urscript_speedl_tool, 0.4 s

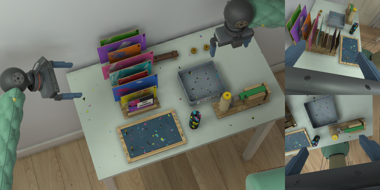R 245 1347 772, 0 100 0, 95 0 30, 110. L -285 1382 678, 79 54 27, 32 0 -95, 110. Base. Camera 1708, -3 91 41, 100 4 0

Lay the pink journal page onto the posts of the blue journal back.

speedl(in_tool([0.001, 0.000, 0.000, 0.00, 0.00, 0.00]), a=5) # right
rq_move(0) # right
speedl(in_tool([-0.090, -0.063, 0.108, 0.01, 0.37, 0.05]), a=5) # left
rq_move(93) # left
set_base([0.000, 0.000, 0.000])
